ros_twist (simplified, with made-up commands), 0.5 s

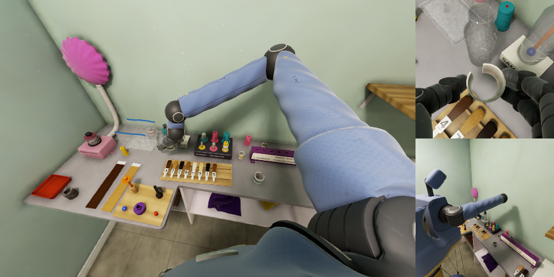R 756 -2 143, 56 17 -81, 30 -95 1, 44, tips 0 -34 176, 15 33 178, -15 33 178. Head -19 44. Camera 135 -32 756, 68 -23 -70, -33 -95 0

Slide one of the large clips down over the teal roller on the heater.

twist: {linear: {x: -0.010, y: -0.230, z: 0.048}, angular: {x: -0.01, y: 0.01, z: -0.35}}
gripper: {position: 0.030}
thumb: {thumb_x: 0.000, thumb_y: 0.000, thumb_z: 0.000}
index: {index_x: 0.000, index_y: 0.000, index_z: 0.000}
middle: {middle_x: 0.000, middle_y: 0.000, middle_z: 0.000}
head: {pan: 0.00, tilt: 0.00}
